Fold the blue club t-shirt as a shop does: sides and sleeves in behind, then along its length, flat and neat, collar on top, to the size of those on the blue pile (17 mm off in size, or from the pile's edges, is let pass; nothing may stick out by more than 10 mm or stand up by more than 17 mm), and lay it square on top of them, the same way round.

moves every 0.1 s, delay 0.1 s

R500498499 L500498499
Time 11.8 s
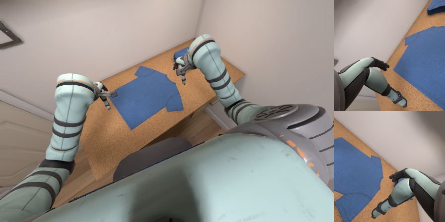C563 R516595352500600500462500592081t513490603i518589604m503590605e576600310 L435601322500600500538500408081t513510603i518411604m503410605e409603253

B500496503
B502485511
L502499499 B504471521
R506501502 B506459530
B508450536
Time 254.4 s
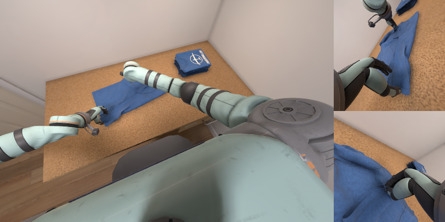C565 R471640371500600500547500588000t513542600i518547605m504546604e528591317 L422633305501600501494501400044t513488605i518432605m504432605e371560234

L494497499500486500500t500499500i500501500
L494497498500486500500t500499500i500502500
L495497498500487500500t501489498i500508498m500505499
L495498498500487500500t500499500i500502500m500501500
L494498498500487500500t500497500i500504500m500504500e502503504
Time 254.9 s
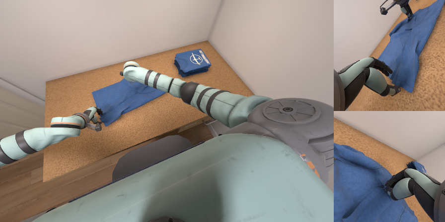C565 R471640371500600500547500588000t513542600i518547605m504546604e528591317 L418632305501600501520501402034t513483604i518438605m504435605e372563233

L495497499500487501500m500504501
L496497499500487501500t500497500i500504500
L496497498499487500500m500504500
L496498498499486500500t500497500i500502500m500505500
L498498499500486500500t500491498i500505499m500504499
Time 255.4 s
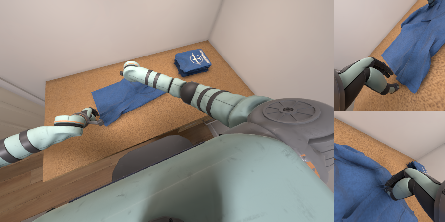C565 R471639371500600500547500588000t513542600i518547605m504546604e528591317 L415631304500600501544500410025t513479604i518443605m504440605e373565234

L499498499500487500500t499500500i500501500m500501500
L500498499500487501500t500497500i500502500m500502500
L501498500500489501500t501487497i499508498m500505499
Lt500499500i500501500m500501500
Lt500505501i500497501
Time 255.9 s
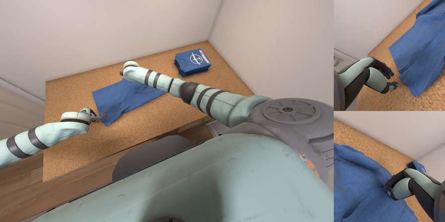C565 R471639371500600500547500588000t513542600i518547605m504546604e528591317 L413631304500600500565500424013t513472603i517448604m504445605e375570237

hold
hold
L501500500500500500500
L501503501
L502506503
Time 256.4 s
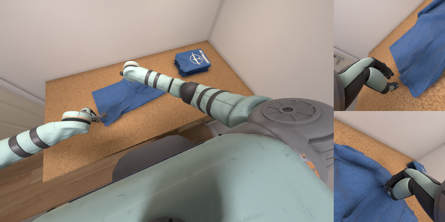C565 R471639371500600500547500588000t513542600i518547605m504546604e528591317 L413632304500600500566500425019t513476604i518445605m504445605e375570237

L503508504
L504509505e505505507
L504510506e505505508
L504510505
L503509504
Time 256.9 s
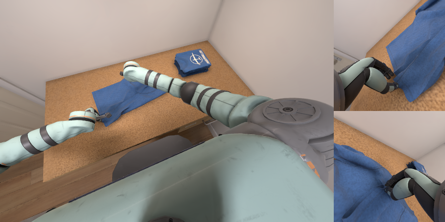C565 R471640371500600500547500588000t513542600i518547605m504546604e528591317 L414637307500600500566500425019t513477604i518445605m504445605e377573240

L502506503
L502503502t500498500i500502500m500502500
L501501502t500492498i500505498m500502499
L500499502t500498500i500502500m500501500
L499498502t500496499i500503500m500501500
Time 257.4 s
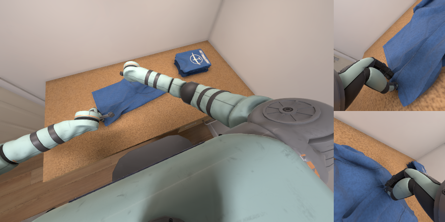C565 R471640371500600500547500588000t513542600i518547605m504546604e528591317 L415641309500600500566500425015t513474604i517447605m504446605e379575241

L499498501t502483494i500511496m500506498
L499498501t504470485i499520491m500511496
L499498502t504470483i499520490m500512495
hold
L500499501i497520490m500505498
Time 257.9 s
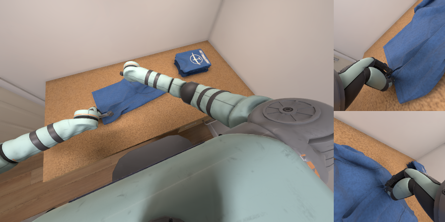C565 R471640371500600500547500588000t513542600i518547605m504546604e528591317 L414641310500600500566500425000t513461600i520453604m504455602e379575241

Lt506479487i498522489m501505498
hold
Lt506478486i498523488m500506498
Li498524488
Lt506477486
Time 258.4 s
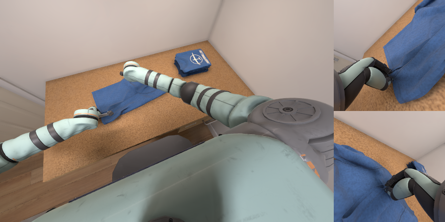C565 R471640371500600500547500588000t513542600i518547605m504546604e528591317 L414641310500600500566500425000t512458599i518452604m504457602e379575241

Lm501506497
Lt506476485i497524487
hold
Lm501507497
Lt506476484i497524487
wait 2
Lt507475484i497524487
R501498499 L501498499m502508496
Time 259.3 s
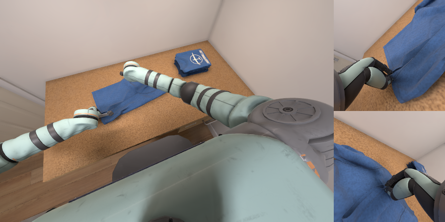C565 R471640371500600500547500588000t513542600i518547605m504546604e528591317 L414641310500600500566500425000t511458600i518455605m503458602e379575241

R501497499 Li497524486
R502496498 L501497498t507474483i497525486
R502494498 L502496498500501500500
R503492497e503498503 L502494498
R503490496500499500500 L502493497500501500500
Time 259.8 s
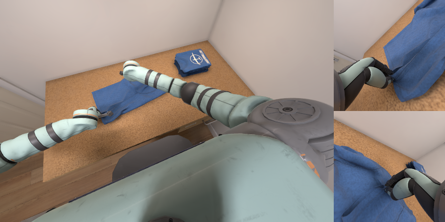C565 R471638371500600500547500588000t513542600i518547605m504546604e528591317 L414640310500600500565500424000t512458601i519456605m506458603e379575241

R503488496 L502492496500502500500
R504486495500499500500 L503491495500502500500
R504484494 L503490494500502500500
R504484493500499500500 L503489494500502500500
R505484493500498500500 L504489494500502500500
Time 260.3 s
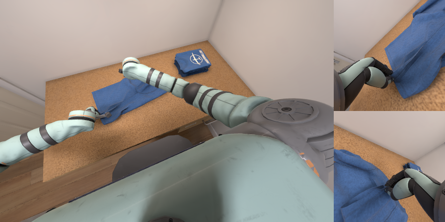C565 R473631368500600500545500589000t513542600i518547605m504546604e531592317 L415636307500600501563500422000t512458601i519456605m506458603e377572239

R505484493 L505490493499502501500
R505485492500499499500i498477487 L505491492499502500500
R506485491500498499500 L505492492499502499500
R506485490 L505492492499502499500
R506486489500499500500 L505493492498502499500
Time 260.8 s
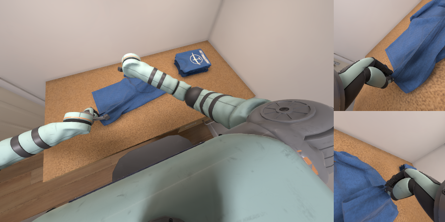C565 R475623364500600500542500591000t513542600i518547605m504546604e533595315 L417631303501600499559499420000t512458601i519456605m506458603e375570237

R507487489500499500500e503506495 L506494491e498494500
R508488489500499500500 L507494491499502500500
R508488489500498500500 L507495491498502499500
R507489487 L507496490498502499500
R508490487500499499500 L506498490
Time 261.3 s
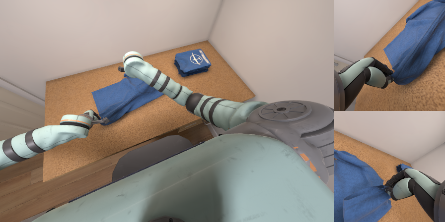C565 R479617358499600500539500592000t513542600i518547605m504546604e534600310 L420629299503600496557495418000t512458601i519456605m506458603e374568237

R508491487500499499500 L506499490499501499500
R508492486500499500500 L506500490498502499500
R509493486500498500500 L507501490498502499500
R509494486 L507502491t506473482
R509494485500499500500 L506503491499501499500
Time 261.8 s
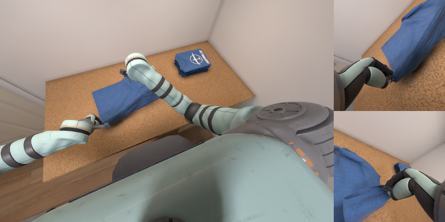C565 R483613351500600500537500593000t513542600i518547605m503546604e533605302 L423630293504600494554493416000t512458601i519456605m506458603e374568235

R509495485500498500500 L506504491498502499500
R509497485 L506505492498502499500
R509498485500499499500 L506505492
R510498485500498499500 L505505492499501499500m498509495
R510499485 L505506493
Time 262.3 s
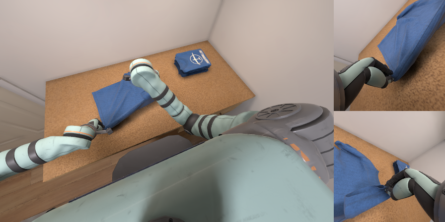C565 R488611343500600500534500594000t513542600i518547605m503546604e532610291 L426633289506599492552490415000t512458601i519455605m506458603e375571233

R509500485500498500500 L505507494499501500500
R509501485 L504507494499501500500
R509501486500499500500 L504507494498500499500
R507501488499499500500 L504506495
R507501490499499499500 L503505496
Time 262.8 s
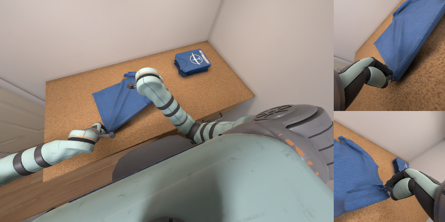C565 R492612335499600500531500595000t513542600i518547605m503546604e535614283 L427638286507599489551487415000t512458601i519455605m506458603e375573232

R506500491500499499500 L502504497
R505500492500499500500 L502503497499500500500
R504500495 L502502498
R503500497 L501501499
R502499498 L501500499
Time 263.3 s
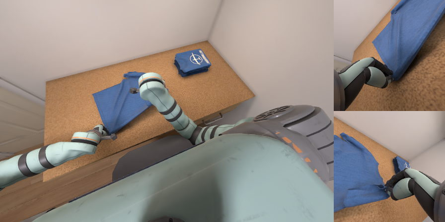C565 R494613332500600500530500596000t513542600i518547605m503546604e536616278 L428640285507599488551486415000t512458601i519455605m506458603e376575231

hold
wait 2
R502499499500499500500
R502500498500498500500
R503501496499498501500
R505502494498497501500
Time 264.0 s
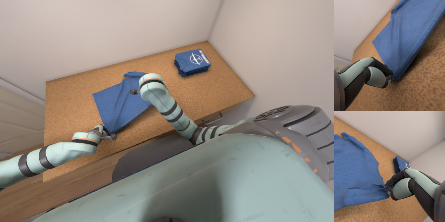C565 R494613331500600500528500596000t513542600i518547605m503546604e537616278 L428641285507599488551486415000t512458601i519455605m506458603e376575231

R506504493498495502500
R506505491497494502500
R508506490497494502500
R509507488496493502500
R509508488496492502500
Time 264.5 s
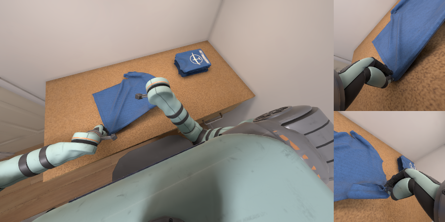C565 R497616327497600495519505598000t512542600i518547605m503546604e544618276 L428641285507599488551486415000t512458601i519455605m506458603e376575231

R509509488496491502500
R509510488496491502500
R508510489496492503500
R508511489496492502500
R508512489496491501500
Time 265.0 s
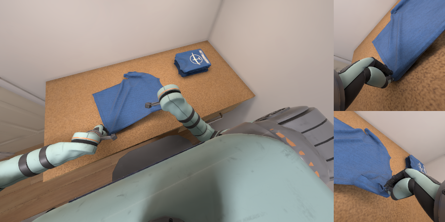C565 R501622320495599487503513599000t512543600i518547605m503546604e557619275 L428640285507599488551486415000t512458601i519455605m506458603e376575231

R508512490496491502500
R507512491496491502500t506524484
R507512491496491501500i498477487
R506512491496492501500e525492508
R505510492497493501500
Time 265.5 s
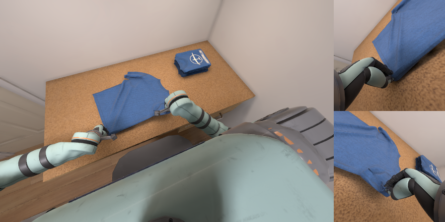C565 R505630314495598479486520597000t512543600i518547605m503546604e573616278 L428640285507599488551486415000t512458601i519455605m506458603e376575231

R505509494498494501500m501488494
R504507495498495501500
R503505496498496501500
R502503497499497500500t505524484
R502502498499498500500
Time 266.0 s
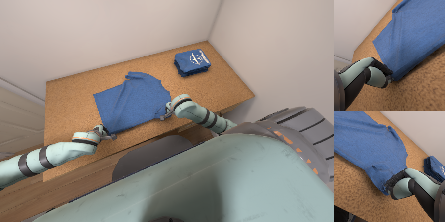C565 R507635311496597475475524594000t513544600i519547605m506548606e582612280 L428640285507599488551486415000t512458601i519455605m506458603e376575231

hold
hold
hold
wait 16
R500497499 L501498499e498496503
R500496499501501500500m498485492 L501497499e499497502
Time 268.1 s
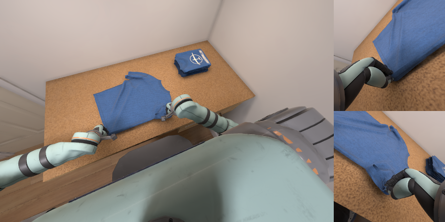C565 R507636311497596474473525593000t512544600i519547605m506549606e583612280 L428640285507599488551486415000t512458601i519455605m506458603e376575231

R500495500 L500496500e499498500
R500493500501502500500 L500496500e499498500
R500491501501503499500i497477487 L500495501e499498501
R499489502501503499500 L499494501501500500500e498496501
R498487503502504499500 L499493501e498496501
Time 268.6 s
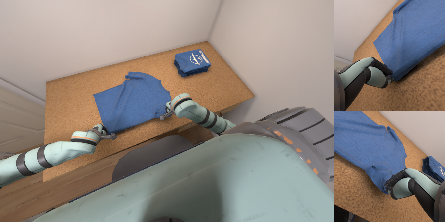C565 R507632312496597475477523594000t513544600i519547605m507549606e580613280 L428639285507599489551487415000t512458601i519455605m506458603e375574232

R498486504502504499500 L499492501
R497484505502505499500 L499492502
R496483506503506499500 L499491503501500501500
R495482508503506498500 L498491504
R494482509503506498500 L497491504
